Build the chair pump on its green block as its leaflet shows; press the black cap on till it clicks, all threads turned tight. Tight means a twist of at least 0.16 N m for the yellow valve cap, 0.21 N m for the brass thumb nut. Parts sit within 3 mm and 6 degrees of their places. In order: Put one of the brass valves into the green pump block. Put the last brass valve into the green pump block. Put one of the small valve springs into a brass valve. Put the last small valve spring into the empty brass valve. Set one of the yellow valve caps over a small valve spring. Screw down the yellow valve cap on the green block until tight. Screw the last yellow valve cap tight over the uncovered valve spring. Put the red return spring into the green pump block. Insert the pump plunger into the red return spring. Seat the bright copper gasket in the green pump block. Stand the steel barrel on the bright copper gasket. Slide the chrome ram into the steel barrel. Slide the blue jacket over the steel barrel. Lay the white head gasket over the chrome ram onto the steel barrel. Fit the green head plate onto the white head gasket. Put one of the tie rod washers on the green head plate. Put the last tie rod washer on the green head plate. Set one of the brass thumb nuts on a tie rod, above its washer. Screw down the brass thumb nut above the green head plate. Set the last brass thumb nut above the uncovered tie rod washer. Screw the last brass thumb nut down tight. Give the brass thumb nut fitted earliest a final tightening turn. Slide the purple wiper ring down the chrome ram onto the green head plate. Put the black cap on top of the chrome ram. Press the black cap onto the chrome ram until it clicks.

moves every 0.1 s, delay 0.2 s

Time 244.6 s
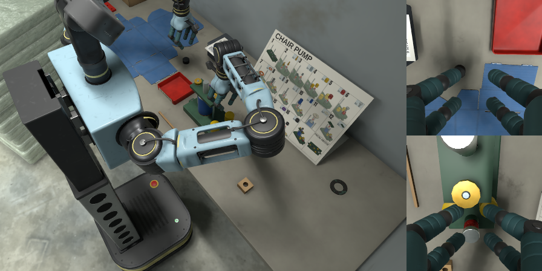C556 R518709426500600499579501562023t518478632i519517631m481519631r481481631e536648352 L481708502500600500424500435028t518522631i519478631m481477631r481522631e405657514

R484500518t501508498
R488500503t501509498
R492500493
Rt500501500
Rt500499500
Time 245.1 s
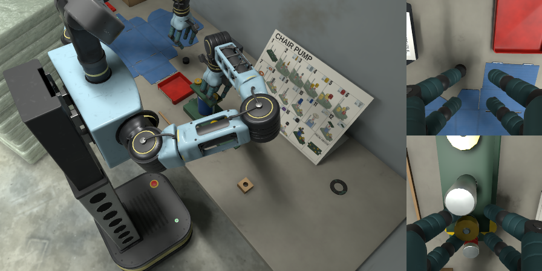C556 R512709432500600499579500562019t519482631i519518631m481519631r481481631e535648360 L481709503500600500424500435028t518522631i519478631m481477631r481522631e406657514

hold
hold
hold
hold
hold
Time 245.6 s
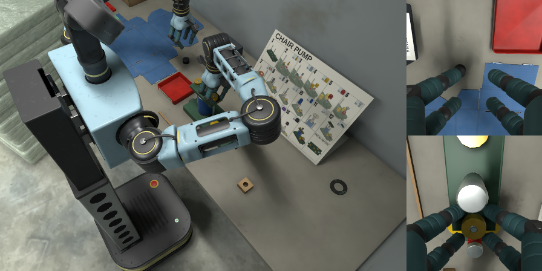C556 R511709431500600500579500562020t519482631i519518631m481519631r481481631e535648359 L481708503500600500424500435028t518522631i519478631m481477631r481522631e405657514

R499499497
hold
hold
R500500498
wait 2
R493500495
R489500490
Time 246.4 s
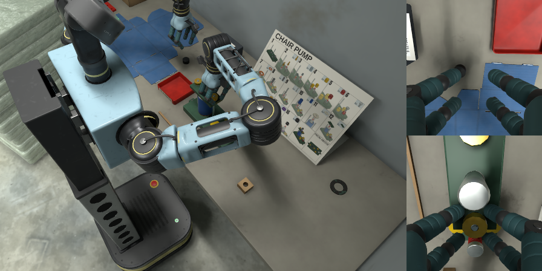C556 R511709430500600500579500562020t519482631i519518631m481519631r481481631e535648358 L481708502500600500424500435028t518522631i519478631m481477631r481522631e405657514

R497500485e501497488
R511500481
R519500475
R521500470i500494499
R523500483i500490498
